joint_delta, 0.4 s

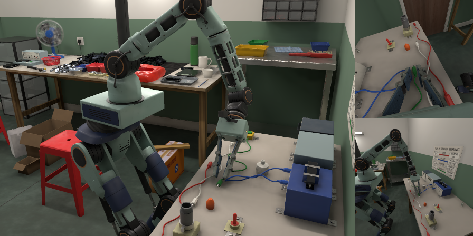R joints -13 49 4 110 111 -56 -25, 502 -82 817, 13 -74 -66, -99 -17 -1, 21. Torso joints 329. Camera 906 -906 1359, -53 77 -36, 83 56 -2

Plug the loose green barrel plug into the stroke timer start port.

R502517495495488510512500
